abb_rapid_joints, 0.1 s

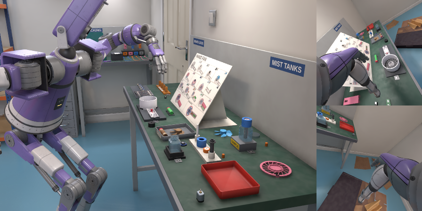R joints 121 102 -62 85 101 -78 -18, 401 -588 188, 0 0 -100, 100 5 0, 72, tips 15 -12 123, 15 105 124, 6 43 74, -10 40 66. L joints 105 117 -52 120 125 -69 -29, 338 401 187, 0 0 -100, -82 57 0, 96, tips 15 12 123, 21 -106 124, 4 -106 125, -13 -107 122. Torso joints 285. Base. Camera 1057 -942 480, -44 84 -31, 89 46 -1
T_ROB_R: MoveAbsJ [120.7,101.6,-62.2,84.7,100.6,-78.2,-18.3], vmax, fine, tool0;
T_ROB_R: g_MoveTo 71.6;
T_ROB_R: Set_thumb [15.1,-12.2,123.0];
T_ROB_R: Set_index [15.0,105.5,123.6];
T_ROB_R: Set_middle [6.1,43.3,74.4];
T_ROB_R: Set_ring [-10.2,40.2,66.2];
T_ROB_L: MoveAbsJ [105.4,117.4,-52.4,119.5,125.5,-69.4,-28.9], vmax, fine, tool0;
T_ROB_L: g_MoveTo 96.0;
T_ROB_L: Set_thumb [15.0,12.0,123.1];
T_ROB_L: Set_index [21.1,-105.6,124.2];
T_ROB_L: Set_middle [4.0,-106.2,125.3];
T_ROB_L: Set_ring [-12.6,-106.9,121.5];
Set_torso [285.1];
Set_base [0.0,0.0,0.0];

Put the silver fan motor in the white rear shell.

T_ROB_R: MoveAbsJ [120.7,101.7,-62.2,85.0,100.6,-78.2,-18.1], vmax, fine, tool0;
T_ROB_R: g_MoveTo 71.8;
T_ROB_R: Set_thumb [14.9,-12.0,123.1];
T_ROB_R: Set_index [15.4,105.7,124.2];
T_ROB_R: Set_middle [6.1,43.3,74.3];
T_ROB_R: Set_ring [-10.3,40.3,66.1];
T_ROB_L: MoveAbsJ [105.4,117.3,-52.4,119.4,125.5,-69.5,-29.0], vmax, fine, tool0;
Set_base [13.2,-18.0,7.3];
